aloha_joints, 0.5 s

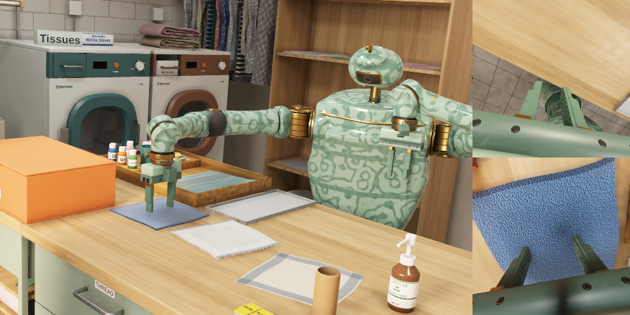R joints 101 54 -85 52 -129 112 -105, 597 -515 24, 1 1 -100, -91 41 -1, 66. L joints 117 31 -77 111 157 -132 121, 433 107 173, 1 1 -100, -19 -98 -1, 30. Torso joints 228. Base. Camera 2073 132 545, -93 -28 -22, -30 95 8
[2.048, 0.538, -1.343, 1.929, 2.745, -2.308, 2.116, 0.28, 1.769, 0.944, -1.477, 0.911, -2.258, 1.960, -1.829, 0.60, 0.228, 0.000, 0.000, 0.000]

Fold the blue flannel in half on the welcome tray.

[2.048, 0.535, -1.344, 1.926, 2.745, -2.309, 2.115, 0.28, 1.739, 0.940, -1.467, 0.902, -2.245, 1.926, -1.817, 0.60, 0.227, 0.000, 0.000, 0.000]
